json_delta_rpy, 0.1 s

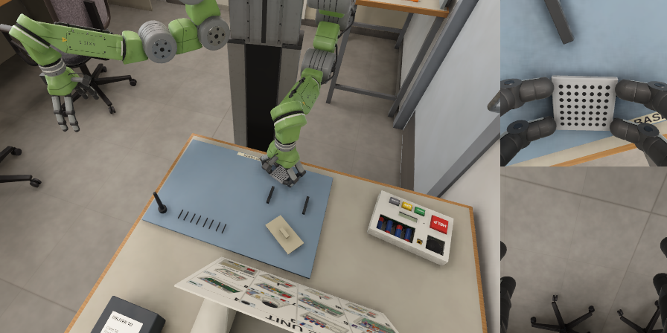R 335 -522 946, 0 0 -100, 99 11 0, 126, tips 18 -74 147, 18 74 147, -18 74 147, -18 -74 147. L 371 132 813, 0 0 -100, -53 -85 0, 45, tips 18 31 132, 18 -30 131, -18 -30 131, -18 30 131. Base. Camera 922 140 1579, -59 -12 -80, -19 98 0

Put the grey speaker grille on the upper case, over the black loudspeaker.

{"left": {"position": {"x": 0.0, "y": 0.7, "z": 4.2}, "grip": 0.23}}
